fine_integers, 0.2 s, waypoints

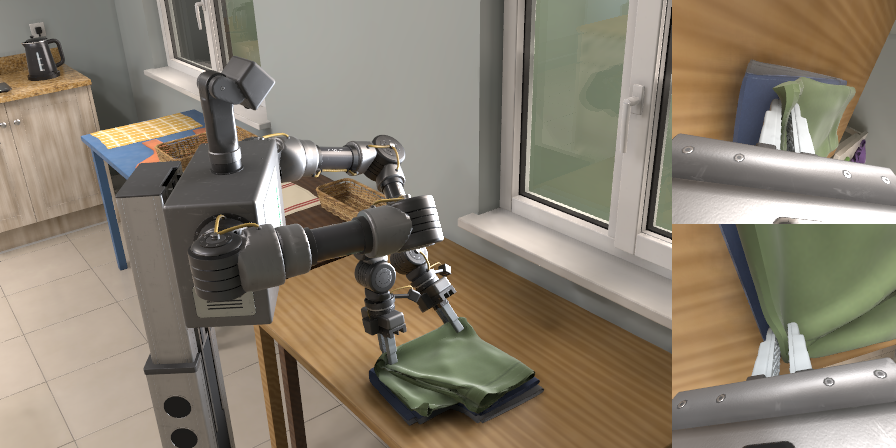R 360 18 817, 11 -16 -98, 56 -81 19, 11. L 526 122 819, 50 -46 -73, 42 -61 67, 8. Base. Camera 355 -1389 1836, -6 90 -43, 100 3 -8
36043,1800,81667,28182,8842,833,1107,52645,12208,81945,23114,8013,4603,821,0,0,0

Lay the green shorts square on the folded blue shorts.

35854,2048,81543,28235,8878,834,608,52585,12406,81828,23118,8041,4606,456,-2,0,1
